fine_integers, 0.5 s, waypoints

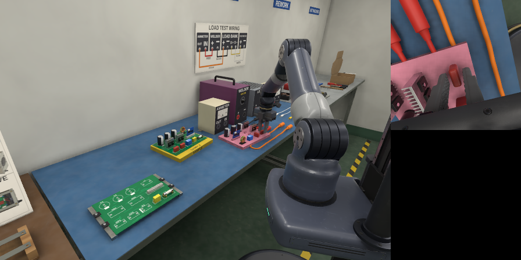R 152 -565 41, 0 -1 -100, -80 60 0, 24. Base. Camera 285 620 540, 19 -89 -41, -98 -21 1
15219,-56471,4133,14000,-28060,84,2354,0,0,0

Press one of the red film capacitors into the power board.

15216,-56543,3392,13997,-28057,112,0,-8,-7,0
